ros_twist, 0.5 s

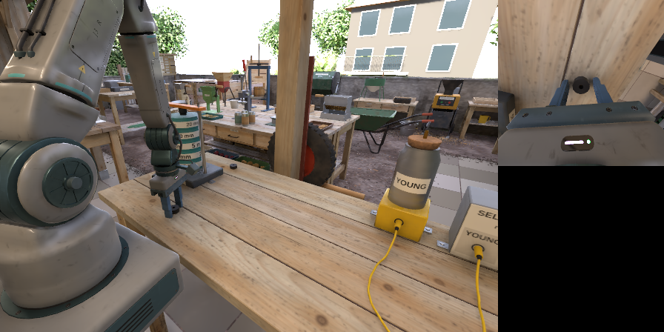R 357 107 15, 0 0 -100, -97 -25 0, 46. Base. Camera -32 -388 408, 79 46 -40, 50 -86 -1

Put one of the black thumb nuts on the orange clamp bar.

twist: {linear: {x: 0.000, y: 0.000, z: -0.001}, angular: {x: 0.00, y: 0.00, z: 0.00}}
gripper: {position: 0.000}
cmd_vel: {linear: {x: 0.000, y: 0.000}, angular: {z: 0.000}}
